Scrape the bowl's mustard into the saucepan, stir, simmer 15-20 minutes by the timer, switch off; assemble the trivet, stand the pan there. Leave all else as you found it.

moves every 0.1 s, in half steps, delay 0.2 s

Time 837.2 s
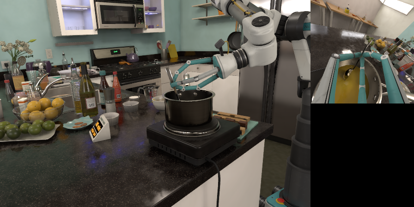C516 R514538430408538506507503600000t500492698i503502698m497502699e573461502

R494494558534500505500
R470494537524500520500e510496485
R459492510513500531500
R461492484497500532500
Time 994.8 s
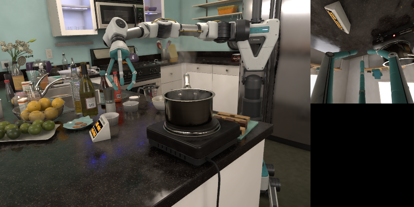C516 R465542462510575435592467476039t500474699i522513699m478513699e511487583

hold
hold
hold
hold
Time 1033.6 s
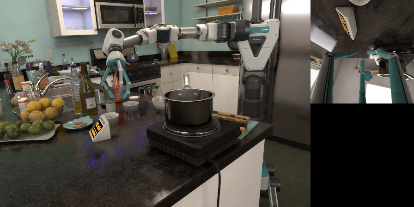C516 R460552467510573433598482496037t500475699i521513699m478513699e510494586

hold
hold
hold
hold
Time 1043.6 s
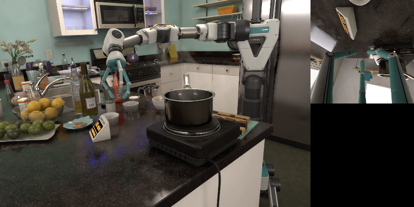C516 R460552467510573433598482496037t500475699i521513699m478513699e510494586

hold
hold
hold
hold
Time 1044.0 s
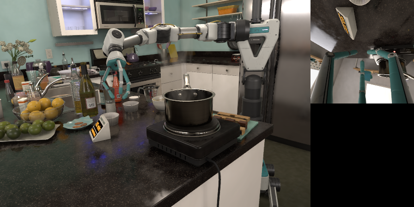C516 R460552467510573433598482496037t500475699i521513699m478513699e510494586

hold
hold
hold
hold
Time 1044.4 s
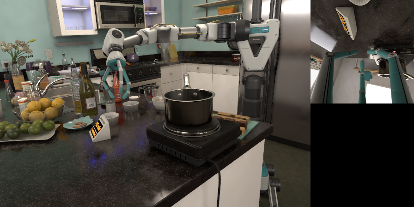C516 R460552467510573433598482496037t500475699i521513699m478513699e510494586

hold
hold
hold
hold
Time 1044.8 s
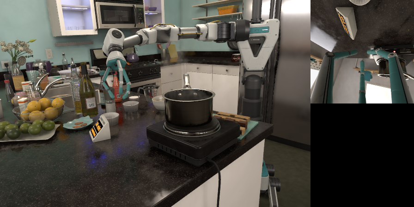C516 R460552467510573433598482496037t500475699i521513699m478513699e510494586

hold
hold
hold
hold
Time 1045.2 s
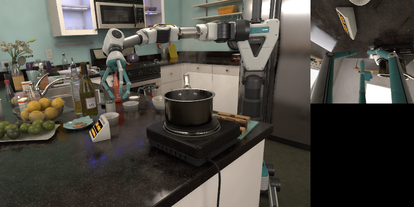C516 R460552467510573433598482496037t500475699i521513699m478513699e510494586

hold
hold
hold
hold
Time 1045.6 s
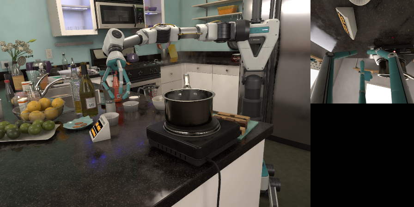C516 R460552467510573433598482496037t500475699i521513699m478513699e510494586

hold
hold
hold
hold
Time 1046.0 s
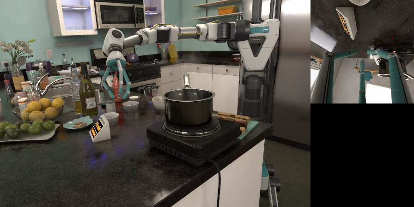C516 R460552467510573433598482496037t500475699i521513699m478513699e510494586

hold
hold
hold
hold
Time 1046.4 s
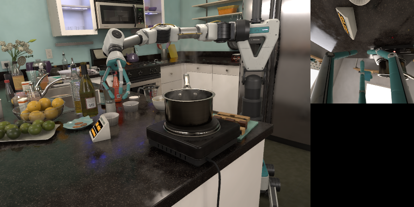C516 R460552467510573433598482496037t500475699i521513699m478513699e510494586

hold
hold
hold
hold
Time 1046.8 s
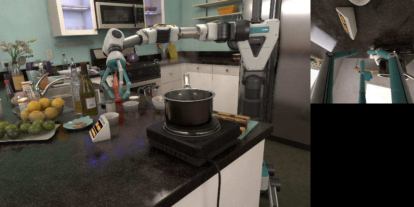C516 R460552467510573433598482496037t500475699i521513699m478513699e510494586

hold
hold
hold
hold
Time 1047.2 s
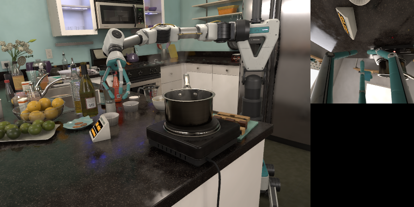C516 R460552467510573433598482496037t500475699i521513699m478513699e510494586

hold
hold
hold
hold
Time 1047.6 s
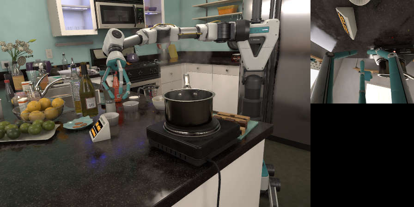C516 R460552467510573433598482496037t500475699i521513699m478513699e510494586

hold
hold
hold
hold
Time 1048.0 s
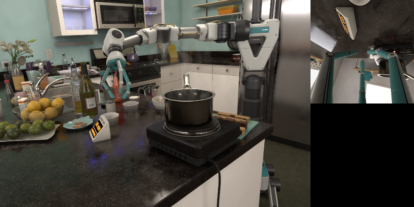C516 R460552467510573433598482496037t500475699i521513699m478513699e510494586

hold
hold
hold
hold
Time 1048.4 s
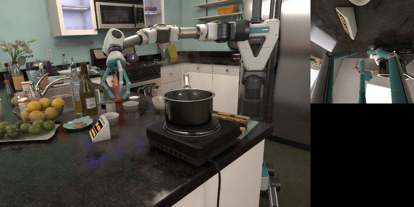C516 R460552467510573433598482496037t500475699i521513699m478513699e510494586

hold
hold
hold
hold
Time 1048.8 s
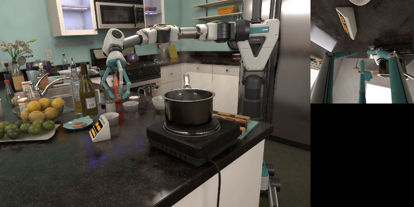C516 R460552467510573433598482496037t500475699i521513699m478513699e510494586

hold
hold
hold
hold
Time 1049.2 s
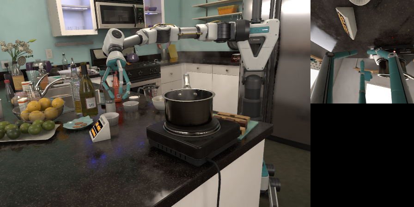C516 R460552467510573433598482496037t500475699i521513699m478513699e510494586

hold
hold
hold
hold
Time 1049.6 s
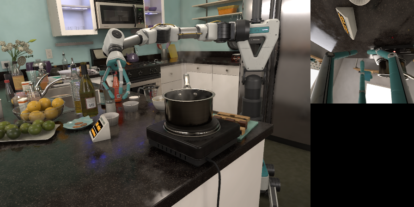C516 R460552467510573433598482496037t500475699i521513699m478513699e510494586

hold
hold
hold
hold
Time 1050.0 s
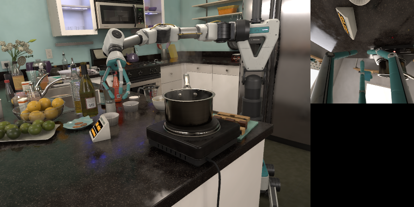C516 R460552467510573433598482496037t500475699i521513699m478513699e510494586

hold
hold
hold
hold
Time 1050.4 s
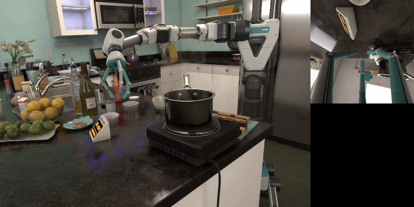C516 R460552467510573433598482496037t500475699i521513699m478513699e510494586

hold
hold
hold
hold
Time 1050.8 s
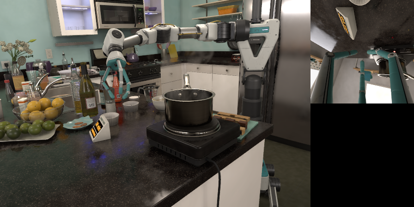C516 R460552467510573433598482496037t500475699i521513699m478513699e510494586

hold
hold
hold
hold
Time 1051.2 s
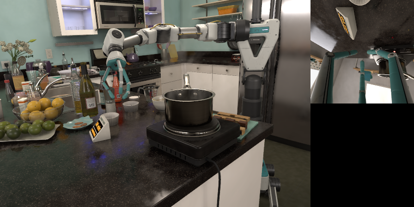C516 R460552467510573433598482496037t500475699i521513699m478513699e510494586

hold
hold
hold
hold
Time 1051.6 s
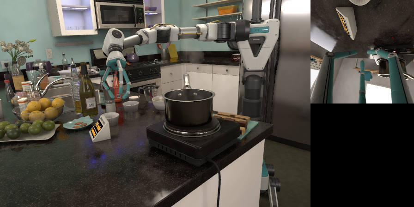C516 R460552467510573433598482496037t500475699i521513699m478513699e510494586

hold
hold
hold
hold
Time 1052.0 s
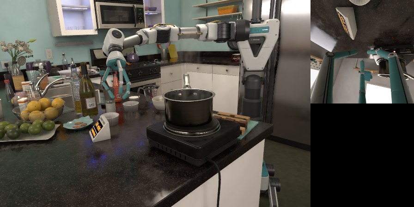C516 R460552467510573433598482496037t500475699i521513699m478513699e510494586

hold
hold
hold
hold
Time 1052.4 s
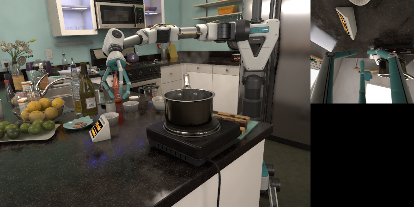C516 R460552467510573433598482496037t500475699i521513699m478513699e510494586

hold
hold
hold
hold
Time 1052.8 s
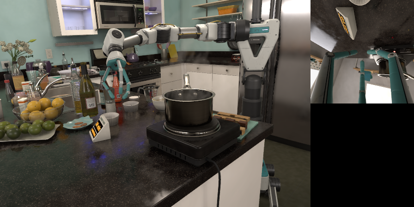C516 R460552467510573433598482496037t500475699i521513699m478513699e510494586

hold
hold
hold
hold
